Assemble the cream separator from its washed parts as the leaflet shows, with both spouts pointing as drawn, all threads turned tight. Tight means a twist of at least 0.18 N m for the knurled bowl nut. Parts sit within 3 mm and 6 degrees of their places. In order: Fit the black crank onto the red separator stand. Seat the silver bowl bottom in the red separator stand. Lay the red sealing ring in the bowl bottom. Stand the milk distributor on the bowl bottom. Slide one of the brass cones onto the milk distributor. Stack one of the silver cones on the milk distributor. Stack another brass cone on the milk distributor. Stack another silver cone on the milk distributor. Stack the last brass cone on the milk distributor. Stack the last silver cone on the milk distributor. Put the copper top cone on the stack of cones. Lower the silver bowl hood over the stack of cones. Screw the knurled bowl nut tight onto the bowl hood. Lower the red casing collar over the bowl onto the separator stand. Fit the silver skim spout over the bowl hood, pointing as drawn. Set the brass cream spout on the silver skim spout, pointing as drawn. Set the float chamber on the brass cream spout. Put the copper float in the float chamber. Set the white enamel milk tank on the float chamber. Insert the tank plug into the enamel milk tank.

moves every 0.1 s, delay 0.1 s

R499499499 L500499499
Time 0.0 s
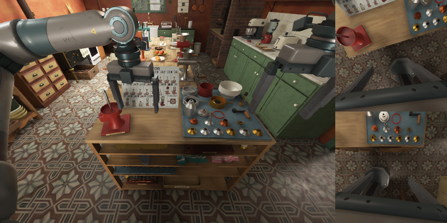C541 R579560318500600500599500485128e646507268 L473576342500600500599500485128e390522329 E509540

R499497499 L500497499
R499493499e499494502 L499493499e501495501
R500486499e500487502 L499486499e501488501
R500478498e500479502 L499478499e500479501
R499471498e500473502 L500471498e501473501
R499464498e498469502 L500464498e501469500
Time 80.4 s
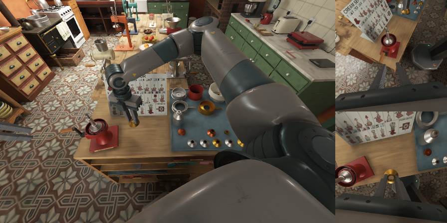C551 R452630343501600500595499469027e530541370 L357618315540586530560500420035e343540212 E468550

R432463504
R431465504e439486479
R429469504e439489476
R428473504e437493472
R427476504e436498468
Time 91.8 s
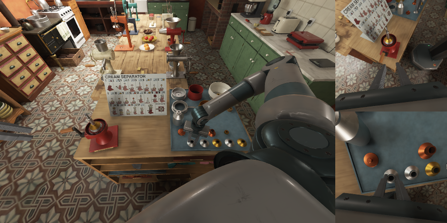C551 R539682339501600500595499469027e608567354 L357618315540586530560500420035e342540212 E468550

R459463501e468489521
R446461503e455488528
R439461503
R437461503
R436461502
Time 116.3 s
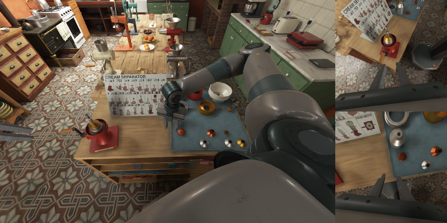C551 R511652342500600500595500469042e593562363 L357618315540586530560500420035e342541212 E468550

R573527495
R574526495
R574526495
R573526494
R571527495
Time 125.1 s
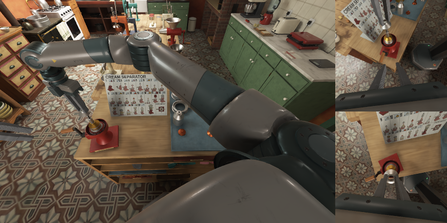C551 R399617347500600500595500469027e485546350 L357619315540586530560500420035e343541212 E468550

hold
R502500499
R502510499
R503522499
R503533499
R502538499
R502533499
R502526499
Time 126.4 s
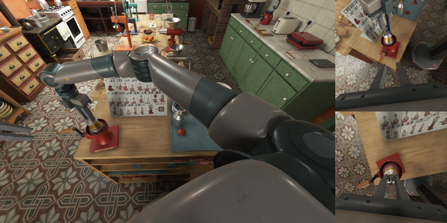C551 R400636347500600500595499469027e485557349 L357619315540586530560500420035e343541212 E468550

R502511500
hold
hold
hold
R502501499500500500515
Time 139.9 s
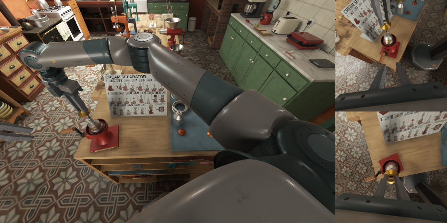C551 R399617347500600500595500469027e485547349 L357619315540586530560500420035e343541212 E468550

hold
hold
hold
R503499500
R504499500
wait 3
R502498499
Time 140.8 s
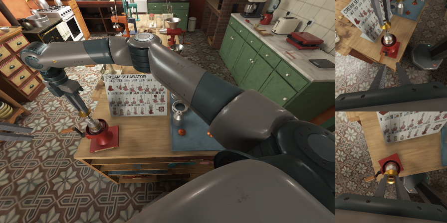C551 R399617347500600500595500469027e485547350 L357619315540586530560500420035e343541212 E468550

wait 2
R503510499
R503522498
R503534499
R503537499
R502532499
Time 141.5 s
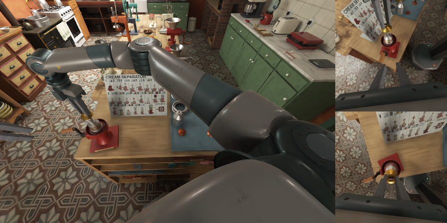C551 R400624347500600500595499469027e485550350 L357619315540586530560500420035e343541212 E468550

R502524499
R502520499
R502520500
R502520500
R502519499
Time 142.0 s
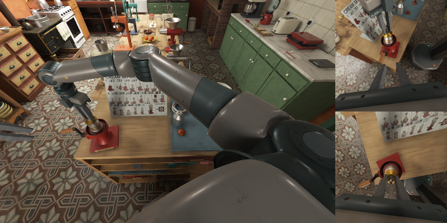C551 R400635347500600500595500469027e485558349 L357619315540586530560500420035e343541212 E468550

R502514499
R501509499
hold
hold
hold
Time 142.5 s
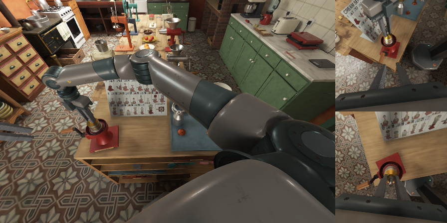C551 R399637347500600500595500469027e484559349 L357618315540586530560500420035e342541212 E468550

R502498499
R502491499
R502484499
R502476499
R502475499
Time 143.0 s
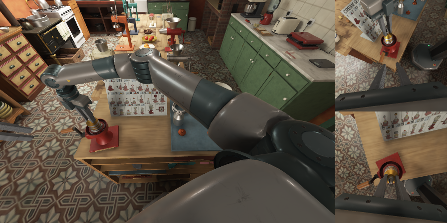C551 R400635346501600500595499469027e485558349 L357619315540586530560500420035e343541211 E468550

R502479499
R502487499
R501492499
hold
hold
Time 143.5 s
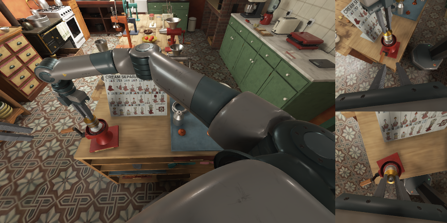C551 R400630346500600500595500469027e485555349 L357619315540586530560500420035e343541211 E468550

R502497499
R502497499
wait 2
R502502499
R502506499
R502513499
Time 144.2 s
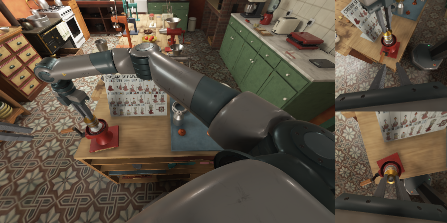C551 R400630346500600500595500469027e485555349 L357619315540586530560500420035e343541211 E468550

R502517499
R502519499
R502518499
R502514499
R501508499
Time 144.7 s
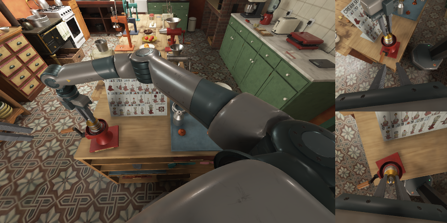C551 R400637346500600500595500469027e485559349 L357619315540586530560500420035e343541211 E468550

R502504499
hold
hold
R502497499
R502490499
R502483499
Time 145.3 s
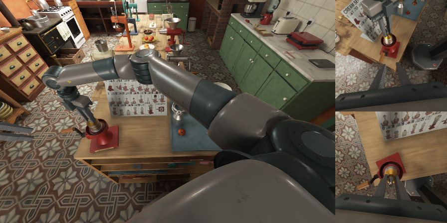C551 R399637347500600500595500469027e484559349 L357619315540586530560500420035e343541212 E468550

R502476499
R502476499
R502481499
R502487499
hold
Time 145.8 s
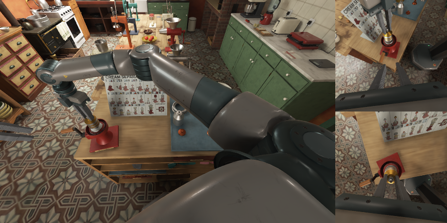C551 R400631346500600500595500469027e485555350 L357618315540586530560500420035e343541211 E468550

hold
R502496499
hold
hold
hold
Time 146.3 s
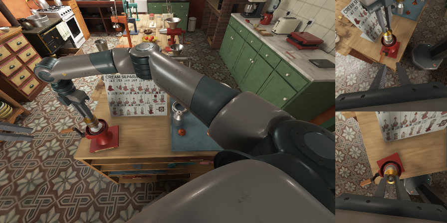C551 R400629346500600500595500469027e485554350 L357619315540586530560500420035e343541211 E468550

hold
R501502499
R501506499
R501513499
R502517499
R502519499
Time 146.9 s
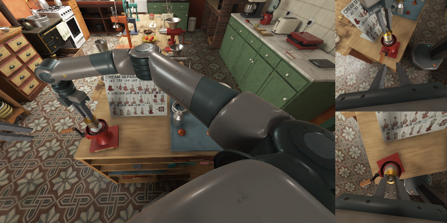C551 R400632346500600500595500469027e485556349 L357619315540586530560500420035e343541211 E468550

R502519499
R502514499
R502509499
R502504499
hold
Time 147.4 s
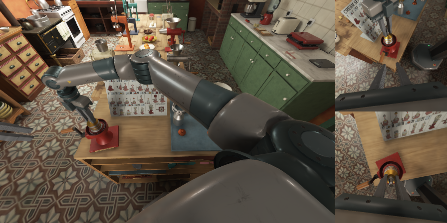C551 R400638346500600500595500469027e485559349 L357619315540586530560500420035e343541211 E468550

hold
hold
hold
R502499499500500500515
hold
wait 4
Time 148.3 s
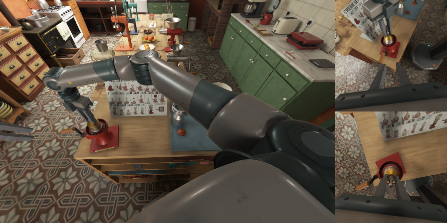C551 R400639346500600500595500469027e485560349 L357619315540586530560500420035e343541212 E468550

R502497500
R502486500
R501471500
R502451500
R505438500
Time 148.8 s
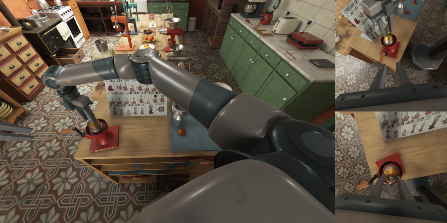C551 R400636346500600500595500469042e485558349 L357619315540586530560500420035e343541212 E468550

R517442501
R532456502
R550479504
R564499505
R573512506
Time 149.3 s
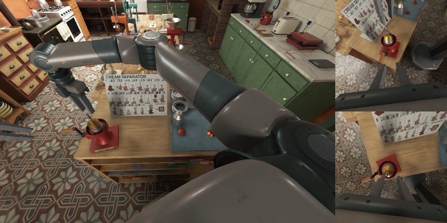C551 R407617347500600500595500469042e492547355 L357619315540586530560500420035e343541212 E468550

R577518506
R578520505
R579521505
R579522504
R579522505e571509516
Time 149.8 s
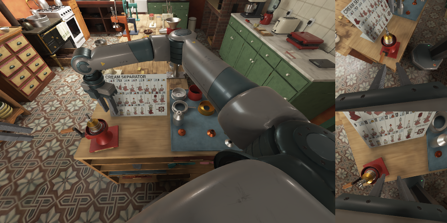C551 R437624350500600500595500469042e523551369 L357619315540586530560500420035e343541211 E468550

R579521505e570509511
R578521505
R578520505
R578522504
R578521503
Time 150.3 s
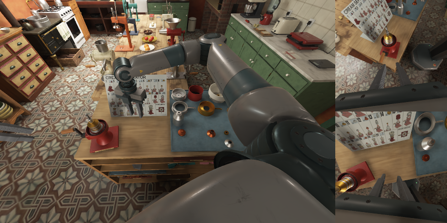C551 R463633352500600500595500469042e546555372 L357620315540586530560500420035e342541212 E468550

R578521502
R578520500
R578520498
R578520497
R578521495e574502475
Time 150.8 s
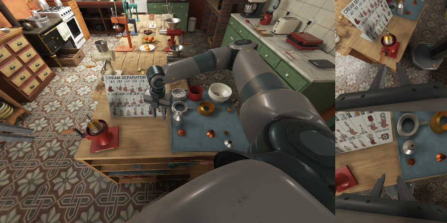C551 R496642353500600500595500469042e581560367 L357620315540586530560500420035e342542212 E468550

R577521494
R576521492
R576520490
R576520489
R577520488
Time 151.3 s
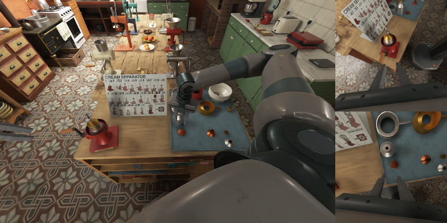C551 R522648352500600500595500469042e604559357 L357618315540586530560500420035e342541212 E468550

R576521487
R576521486
R576521487
R576520487
R576520486
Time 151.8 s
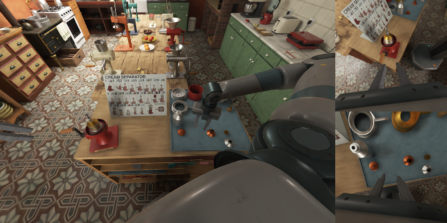C551 R551657348500600500595500469042e629557337 L357618315540586530560500420035e342541212 E468550

R576520486
R576520486e534481445
R576520487e530482447
R574521487e525484451
R565524488e516488465
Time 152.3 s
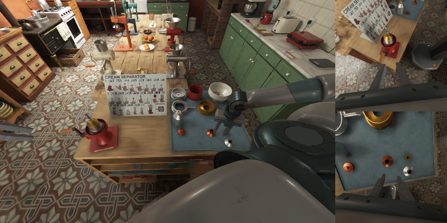C551 R583665343500600499595500469042e647548311 L356618315540586530560500420035e342541212 E468550

R553527490
R535525493
R520520496
R509513498
R503508498
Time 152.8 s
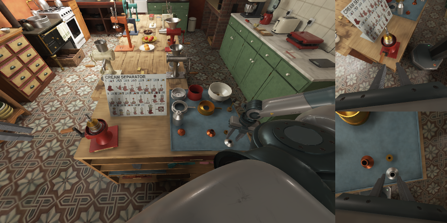C551 R599674340500600500595500469042e648547307 L356618315540587530560500420035e342541213 E468550

hold
hold
hold
hold
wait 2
R499499499
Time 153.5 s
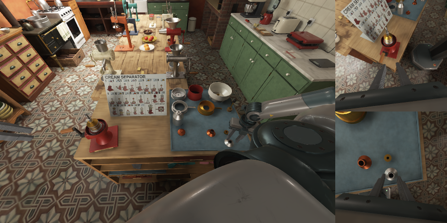C551 R600676340500600500595500469042e648547308 L356618315540587530560500420035e342541212 E468550

R498499499
hold
hold
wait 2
R500508499
R501516499
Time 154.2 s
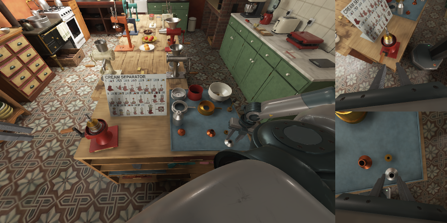C551 R599676340500600500595500469042e648547308 L356618315540587530560500420035e342541212 E468550

R501520499
R501518499
R500512499
R500507499
R500503499
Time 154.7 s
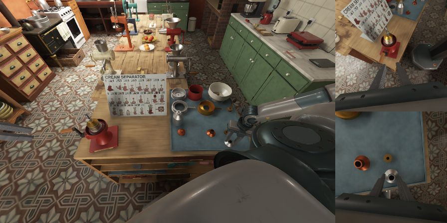C551 R599683340500600499595499469042e646550313 L356618315540587530560500420035e342541212 E468550

hold
hold
R500499499500500500460
R500499499500500500460
R500499499500500500462
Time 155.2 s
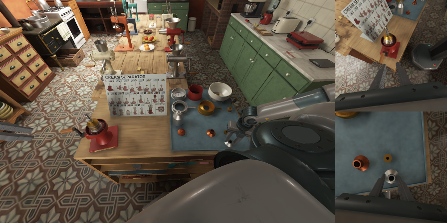C551 R599684340500600500595500469037e646550313 L356618315540587530560500420035e342541212 E468550

hold
R499497499
R498486499
R493473500
R479461500
R462456500
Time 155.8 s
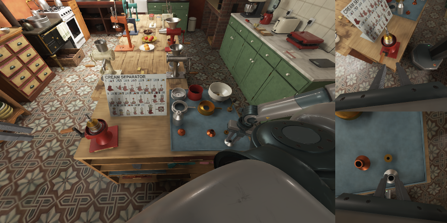C551 R599681340500600500595500469027e646549311 L356618315540587530560500420035e342541212 E468550

R446459501
R435466501
R429472502
R426475502
R426476501
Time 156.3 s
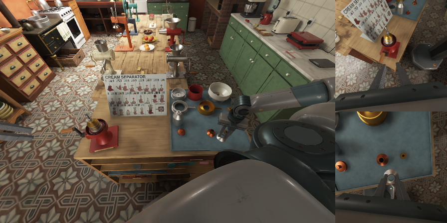C551 R579666341501600500595499469027e644550316 L356618315540587530560500420035e342541213 E468550

R426476501
R426476501e452516560
R425476501
R425476502
R426476502
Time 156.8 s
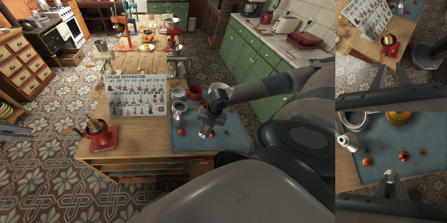C551 R551658342500600500595499468027e629558337 L356619315540587530560500420035e342541212 E468550

R426476502
R426476501e425502551
R426476501e424501546
R425476501e421496542
R425476501
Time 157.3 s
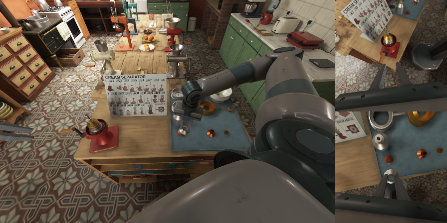C551 R522649343501600500595499469027e602560358 L357619315540587530560500420035e342541212 E468550

R425476501
R426475501
R426475502
R426476502
R425476501
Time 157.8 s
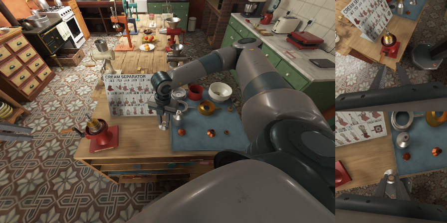C551 R491639344501600499595499469027e567557371 L357618315540587530560500420035e342541212 E468550

R426476501e425488506
R426476502e427488502
R426476502e427485498
R426476502e428488494
R426476502
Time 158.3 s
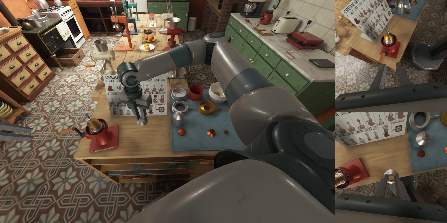C551 R465631344501600499595499469027e544554372 L357619315540586530560500420035e343541212 E468550

R426476502
R427476502
R427476502
R427476502
R427476502
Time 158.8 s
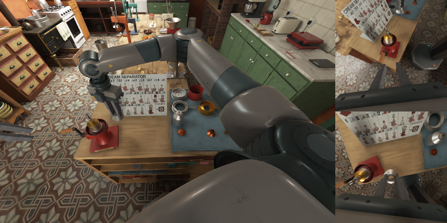C551 R436622345501600499595499469027e518549367 L357619315540586530560500420035e343541211 E468550

R427475502
R429477502
R437486502
R449496501
R467505501
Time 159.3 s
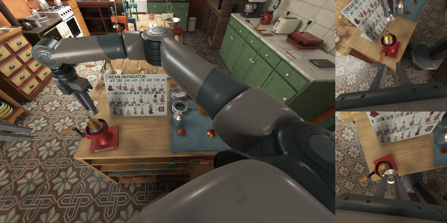C551 R408614346501600499595498469027e492545355 L357619315540586530560500420035e343541212 E468550

R483509501
R494509501
R500506501
R501503500
hold
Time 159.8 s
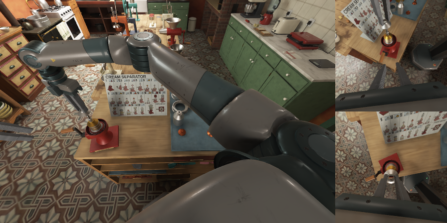C551 R399617347500600499595499469027e484547349 L357618315540586530560500420035e343541212 E468550

R501500499
hold
hold
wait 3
R504499499
hold
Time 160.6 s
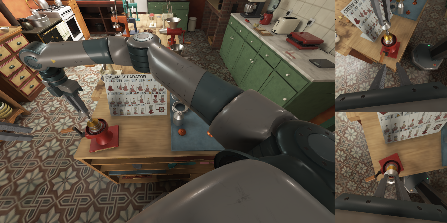C551 R399617347500600500595500469027e484547349 L357619315540586530560500420035e343541212 E468550

R504498500
R503498500
hold
hold
R503509499
